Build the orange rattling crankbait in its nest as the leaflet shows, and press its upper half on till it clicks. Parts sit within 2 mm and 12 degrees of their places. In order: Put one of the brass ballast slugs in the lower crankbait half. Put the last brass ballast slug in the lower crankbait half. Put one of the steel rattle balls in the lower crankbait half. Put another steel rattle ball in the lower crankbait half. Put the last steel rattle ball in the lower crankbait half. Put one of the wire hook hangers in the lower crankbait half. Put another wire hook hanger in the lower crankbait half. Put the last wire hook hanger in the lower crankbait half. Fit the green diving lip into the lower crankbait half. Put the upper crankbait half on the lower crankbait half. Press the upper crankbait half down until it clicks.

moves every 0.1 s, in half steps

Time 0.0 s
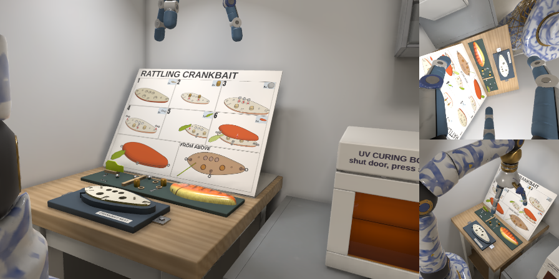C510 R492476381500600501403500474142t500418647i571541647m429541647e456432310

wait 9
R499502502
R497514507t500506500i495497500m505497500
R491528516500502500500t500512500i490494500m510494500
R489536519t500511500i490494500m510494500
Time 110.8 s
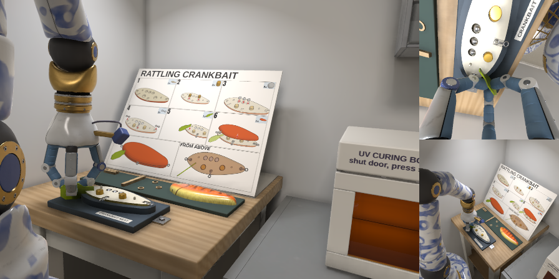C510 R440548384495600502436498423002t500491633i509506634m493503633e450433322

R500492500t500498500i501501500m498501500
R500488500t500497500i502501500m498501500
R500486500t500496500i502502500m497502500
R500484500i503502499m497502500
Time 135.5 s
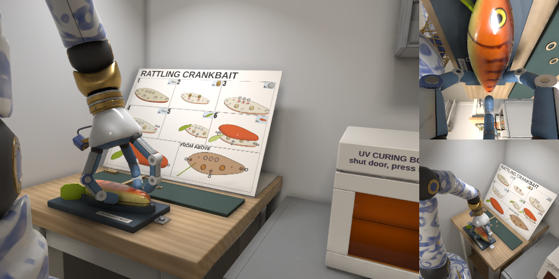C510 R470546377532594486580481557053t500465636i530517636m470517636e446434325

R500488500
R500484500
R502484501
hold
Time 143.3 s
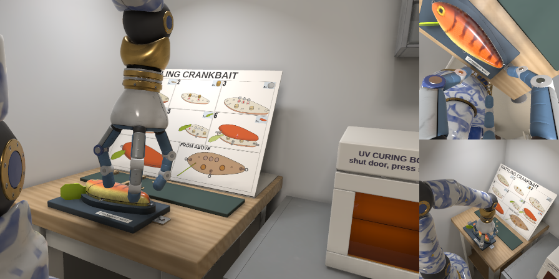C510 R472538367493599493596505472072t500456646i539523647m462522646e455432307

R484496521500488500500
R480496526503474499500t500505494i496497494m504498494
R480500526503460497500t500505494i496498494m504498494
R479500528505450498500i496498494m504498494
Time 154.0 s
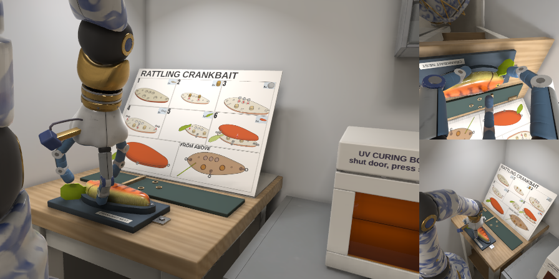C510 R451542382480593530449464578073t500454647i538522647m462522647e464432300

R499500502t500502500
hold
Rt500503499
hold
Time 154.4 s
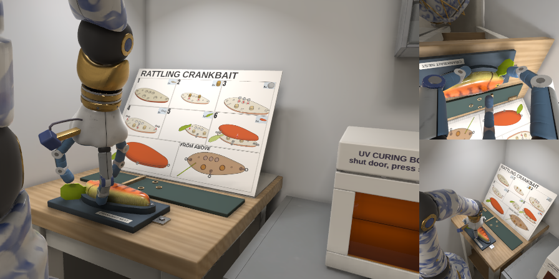C510 R451542382480593530449464578073t500454647i538522647m462522647e464432300

Rt500504499
hold
hold
Rt500504500
hold
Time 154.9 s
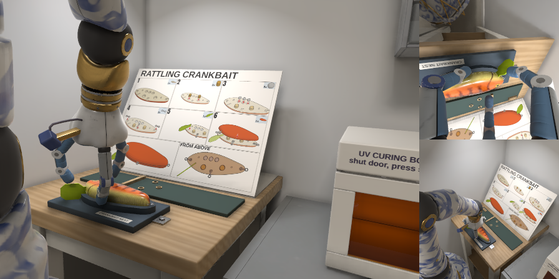C510 R451542382480593530449464578073t500455646i538522647m462522647e464432300

R499500502t500505500
R498500504
hold
R498500504
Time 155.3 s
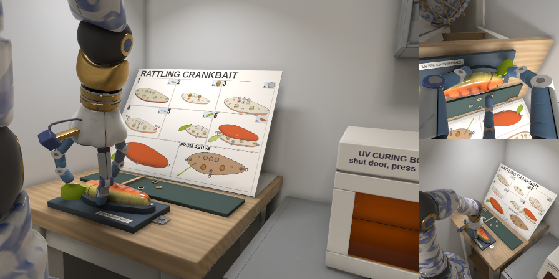C510 R451542382480594529449465578072t500455647i538522647m462522647e464432300

Rt500505499
R498498504
hold
Rt500506499
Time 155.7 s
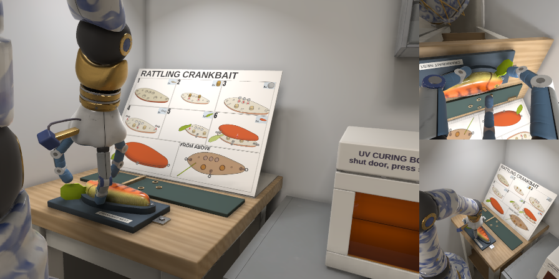C510 R451542382480594529449465578072t500455647i538522647m462522647e464432301

hold
hold
hold
hold
R502496501
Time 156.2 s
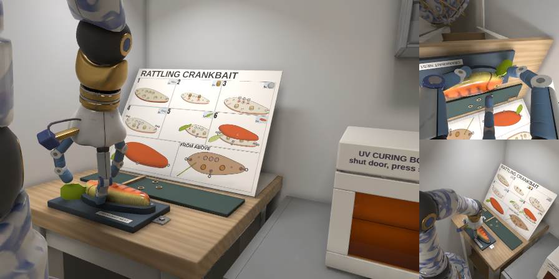C510 R451542382480594529449465578072t500455646i538522647m462522647e464432300

R503492499
R502480496t500500501
R502466496t500496501
R503464497
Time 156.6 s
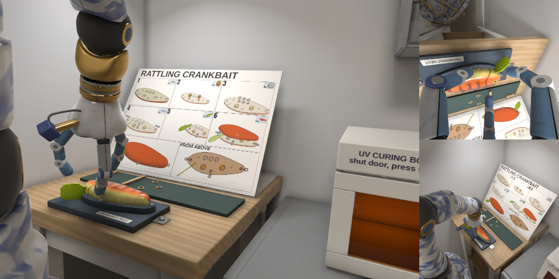C510 R451538382480593530448464578070t500459647i538522647m462522647e466433296

R503472497
R501484498
Rt500499500
hold
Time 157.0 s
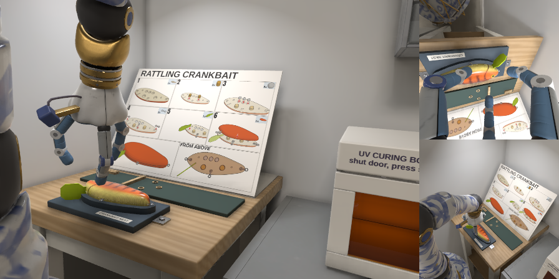C510 R452534381480593530448464578072t500456647i538522647m462522647e467434293

hold
R496498509491522485500
R491496520481546469500
R487498523473560462500
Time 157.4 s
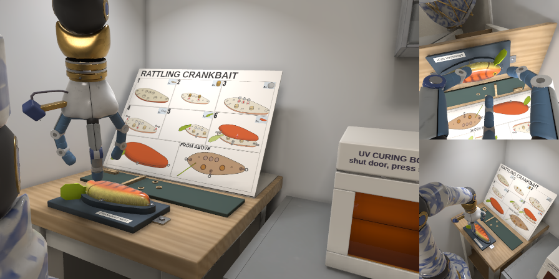C510 R451533383501598522464480591072t500456647i538522647m462522647e460432297

R490500522468568459500
R493502521462572463500
R493506521460570467500
R494512517461560474500e429536624
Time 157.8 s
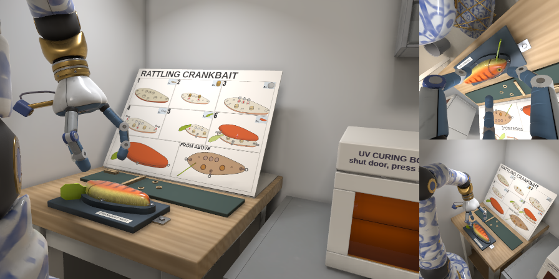C510 R450534387530594484514512598072t500456647i538522647m462522647e444434323

R497516512466550482500
R499512506482528492500
hold
hold
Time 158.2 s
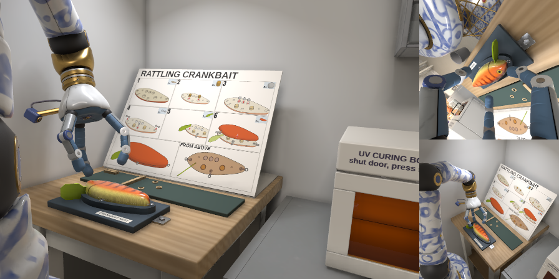C510 R450536388531590468532522592072t500456647i538522647m462522647e437440337

R500500500500500500500
hold
hold
hold
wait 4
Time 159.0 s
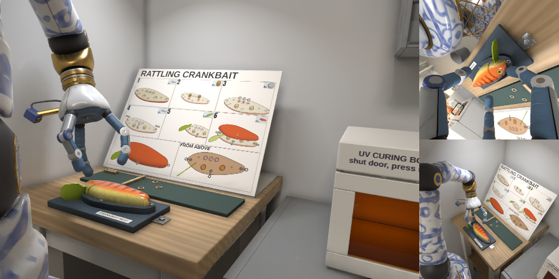C510 R450536388531590468532522592072t500456647i538522647m462522647e437440338

R495514502
R490526502
R493522501
R498514499
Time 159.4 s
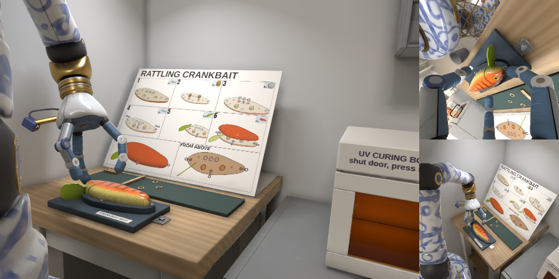C510 R448540388531590468532522592072t500456647i538522647m462522647e435441340

R499506497
R498502495
R498502495
R498500495
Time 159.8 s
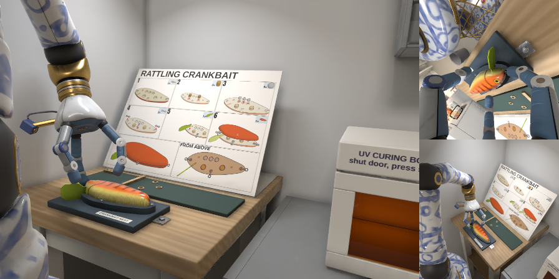C510 R448541387531590468532522592072t500456647i538522647m462522647e435441339

hold
R499500497
hold
hold
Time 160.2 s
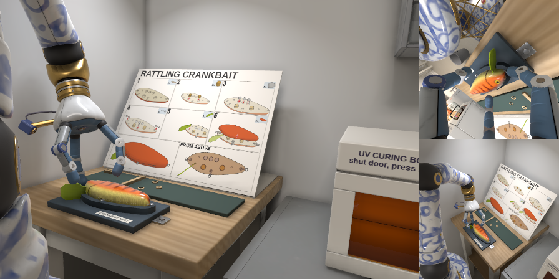C510 R448541387531590468532522592072t500456647i538522647m462522647e435441339

hold
hold
R499498497
hold
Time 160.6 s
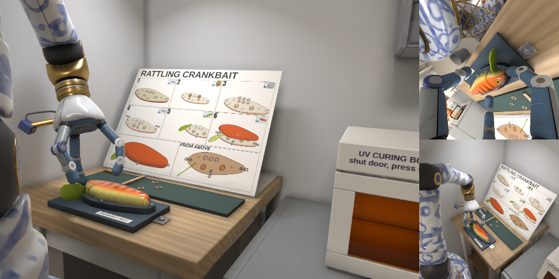C510 R448541386531590468532522592072t500456647i538522647m462522647e435440339

R499500497
hold
hold
hold
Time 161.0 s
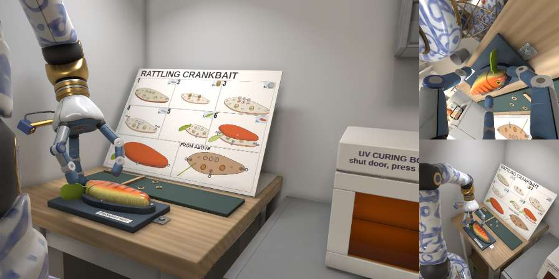C510 R448541386531590468532522592072t500456647i538522647m462522647e435440339

hold
R501500503
R504500506
R506500507
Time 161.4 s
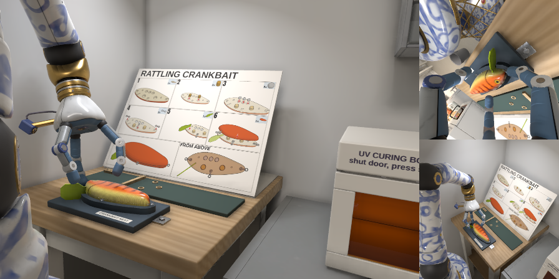C510 R448541387531590468532522592072t500456647i538522647m462522647e435441339

R504500506
R502502505
hold
R499500497
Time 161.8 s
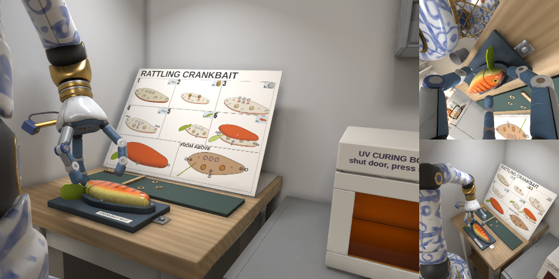C510 R448541388531590468532522592072t500456647i538522647m462522647e435441340

R498500495
hold
R499500497
R497500497
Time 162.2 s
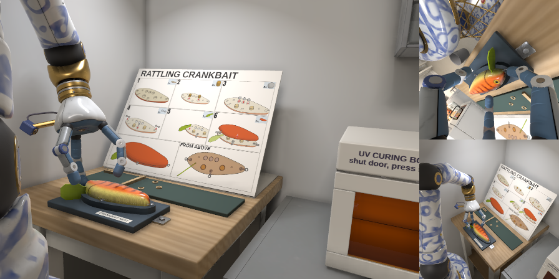C510 R448541387531590468532522592072t500456647i538522647m462522647e435441339

hold
R501500498
hold
hold
Ri500499500
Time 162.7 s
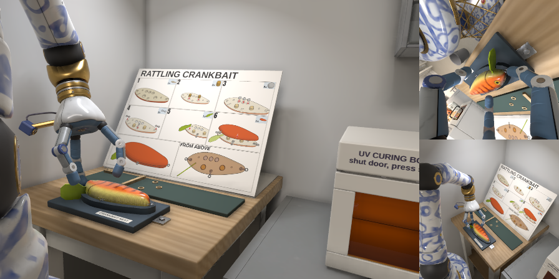C510 R448542386531590468532522592072t500456647i538522646m462522647e435441339

R500498500
R499494502i499499500
R499488506i499500500
R499472506
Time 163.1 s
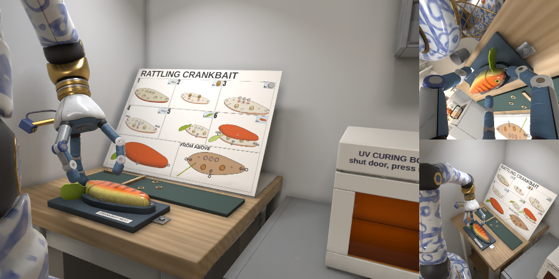C510 R448540387531590468532522592072t500456647i538522647m462522647e435441339

R501456503503500503500
R507444494514498513500
R513440486524498524500
R520442476531496534500
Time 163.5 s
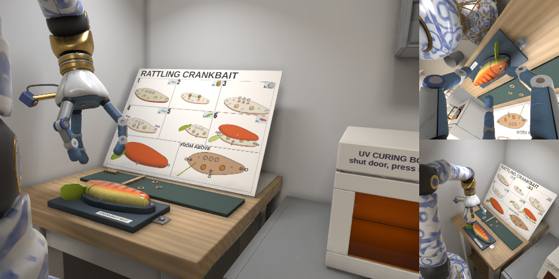C510 R449529386522595478529515595072t500456647i538522647m462522647e443435327

R524448471534494537500
R522460475529496528500
R515472481517498516500
R506486492506500507500
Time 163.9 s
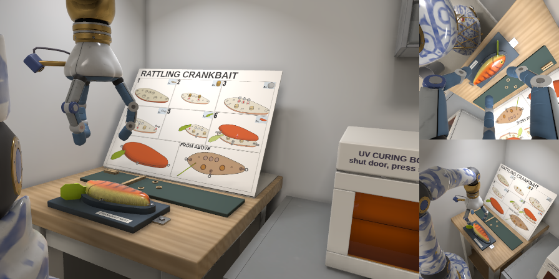C510 R453520381501600499524501597072t500456647i538522647m462522647e454431305

R501496498501500503500
R500500500
hold
hold
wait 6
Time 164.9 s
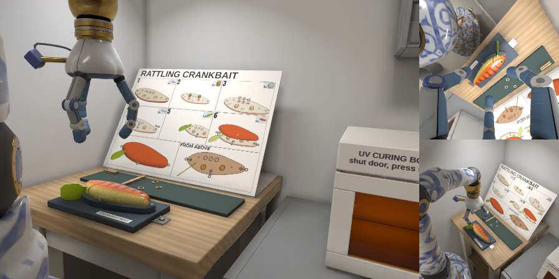C510 R453519381500600500524500597072t500456647i538522647m462522647e455431304

R515498496500502500500t500505494i496497494m504498494
R532496493501506498500
R552500486503526488500t500505494i496498494m504498494
R566508481503548479500t500505494i496498494m504498494
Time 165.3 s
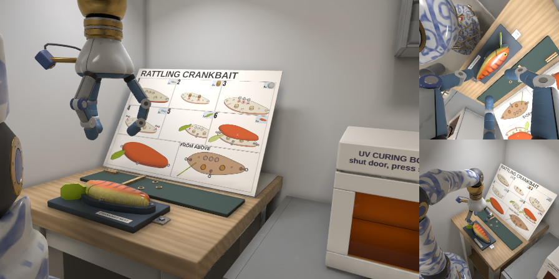C510 R460519379504600500533498594061t500461641i534519641m466520641e456431302

R555534485502564472500t500504495i496498494m504498494
R536564492497572468500
R514578498494566469500t500501499i499500500m500499500
R502576501494554475500t500500502i496498499m504498499
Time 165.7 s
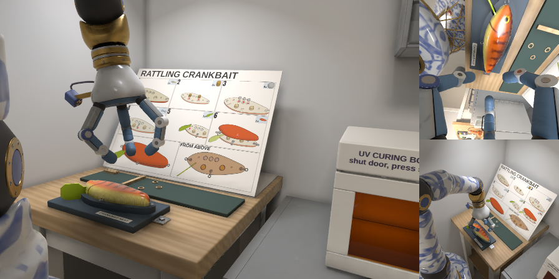C510 R469531377524597491573488567052t500465636i530517635m470517636e452432311

R500558500497532488500t500498502i500500499m500500499
R500536500500510496500t500501499i500499499m501500499
R501516498t500501498i502501500m498501500
R498506499
